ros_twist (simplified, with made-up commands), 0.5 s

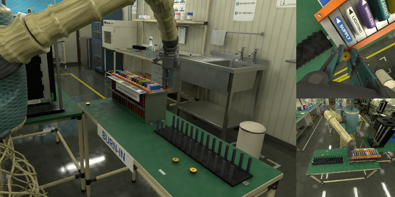R 834 -263 221, 0 0 -100, 86 51 0, 21. Base. Camera -84 -1080 538, 65 69 -32, 73 -68 4

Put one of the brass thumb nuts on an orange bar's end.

twist: {linear: {x: 0.002, y: 0.001, z: 0.000}, angular: {x: 0.01, y: 0.00, z: -2.12}}
gripper: {position: 0.002}
cmd_vel: {linear: {x: 0.000, y: 0.000}, angular: {z: 0.000}}
